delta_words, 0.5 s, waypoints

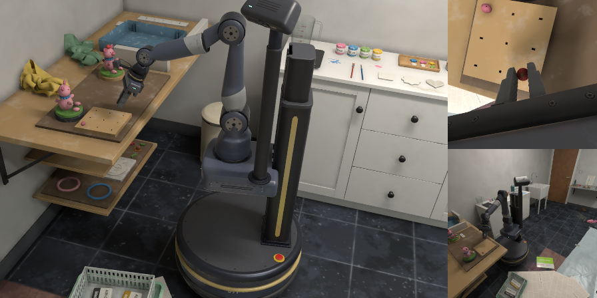R -351 1013 1726, -48 87 -12, -24 -1 97, 18. Base. Camera 1095, 3 57 82, 100 -5 0

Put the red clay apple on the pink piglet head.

R left 129 up 99 away 4 cw 34 close 3 B500500500
